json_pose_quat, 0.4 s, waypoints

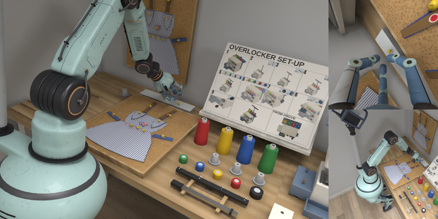R 594 -54 62, 61 -37 -71, -6 86 -50, 18, tips 0 -17 146, 15 8 146, -15 8 146. Base. Camera -525 -574 668, 78 40 -49, 50 -86 9
{"arm": {"position": [0.594, -0.054, 0.062], "rotation": [0.303, -0.111, 0.917, -0.236], "gripper": 0.018, "thumb": [0.000, -0.017, 0.146], "index": [0.015, 0.008, 0.146], "middle": [-0.015, 0.008, 0.146]}, "base": [0.000, 0.000, 0.000]}

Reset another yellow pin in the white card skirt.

{"arm": {"position": [0.597, -0.057, 0.058], "rotation": [0.269, 0.073, 0.951, -0.136]}}
